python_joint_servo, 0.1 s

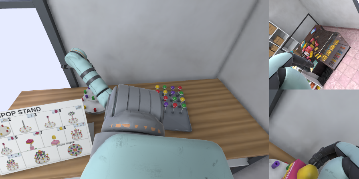R joints 14 34 42 90 29 -121 86, 317 -680 234, 1 -1 -100, -3 -100 1, 37, tips 13 15 105, 20 64 105, 5 64 105. L joints 105 90 -62 108 131 -108 80, 415 292 606, 0 0 -100, -100 0 0, 81, tips 13 10 103, 18 -89 104, 3 -90 105. Torso joints 430. Base. Head -85 44. Camera 1 -83 718, 6 -72 -69, -100 -9 0
right.servo_j([0.249, 0.594, 0.736, 1.574, 0.505, -2.105, 1.495])
right.gripper.move(0.037)
right.move_thumb(0.013, 0.015, 0.105)
right.move_index(0.020, 0.064, 0.105)
right.move_middle(0.005, 0.064, 0.105)
left.servo_j([1.828, 1.566, -1.085, 1.891, 2.284, -1.889, 1.393])
left.gripper.move(0.081)
left.move_thumb(0.013, 0.010, 0.103)
left.move_index(0.018, -0.089, 0.104)
left.move_middle(0.003, -0.090, 0.105)
torso.move(0.430)
base.move(0.000, 0.000, 0.000)
head.move(-1.480, 0.760)

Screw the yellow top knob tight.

right.servo_j([0.069, 0.685, 0.729, 1.632, 0.783, -1.860, 1.091])
right.move_thumb(0.013, 0.014, 0.105)
left.servo_j([1.826, 1.564, -1.085, 1.890, 2.280, -1.886, 1.391])
